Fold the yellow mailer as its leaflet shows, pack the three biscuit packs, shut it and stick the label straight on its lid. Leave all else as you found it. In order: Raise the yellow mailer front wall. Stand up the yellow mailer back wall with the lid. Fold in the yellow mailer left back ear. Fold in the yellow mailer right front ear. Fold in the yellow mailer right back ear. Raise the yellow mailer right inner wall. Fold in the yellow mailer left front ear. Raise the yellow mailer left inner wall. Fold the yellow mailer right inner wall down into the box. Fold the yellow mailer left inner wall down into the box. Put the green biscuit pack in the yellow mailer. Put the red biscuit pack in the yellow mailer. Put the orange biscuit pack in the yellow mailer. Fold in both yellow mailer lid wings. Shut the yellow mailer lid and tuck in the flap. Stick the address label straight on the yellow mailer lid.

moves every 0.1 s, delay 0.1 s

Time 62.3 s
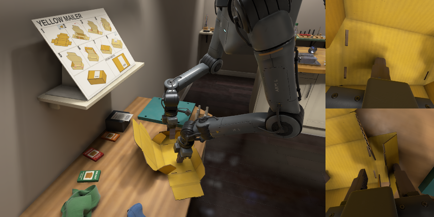C530 R511674475501600500482500598057e569592530 L520686437484597516482481597000e594588383

R496483527492500499500
R495491533490500498500
R494500533489500498500
R495508528490500498500
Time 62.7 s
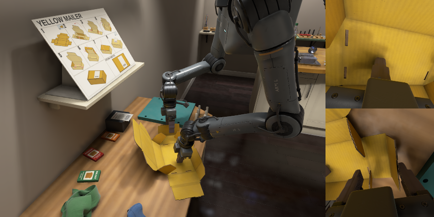C530 R509668486502599487483513598076e573591536 L520686437484597516482481597000e594588383

R497516516494500498500
R499521505
R500514499
hold
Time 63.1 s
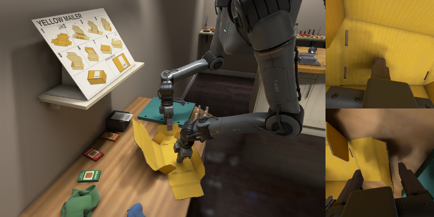C530 R509676492505598479483521596076e573590538 L520686437484597516482481597000e594588383

R499500501
R500500501500500501460
R500500501500500501460
R500500501500500500460
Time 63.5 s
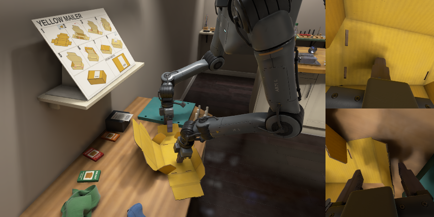C530 R508676491504598479483521596076e573590538 L520686437484597516482481597000e594588383

hold
R500500501501500500460
R500500502501500500460
R500500501500500500460
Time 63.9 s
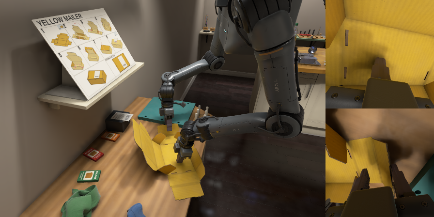C530 R508676492504598480483521596041e573590538 L520686437484597516482481597000e594588383

hold
hold
hold
hold
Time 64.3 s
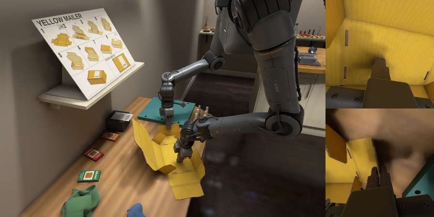C530 R509676491504598479482521596002e573590538 L520685437484597517482481597000e594588383

hold
hold
hold
R500495502507500502500
R500491499513500504500
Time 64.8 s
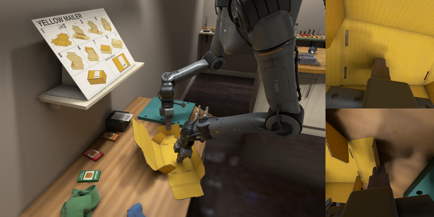C530 R509676491504598479483521596002e573590537 L520685437484597517482481596000e594588383

R500489497514500505500
R500487496512500505500
R501482493507500506500
R501476490502500507500
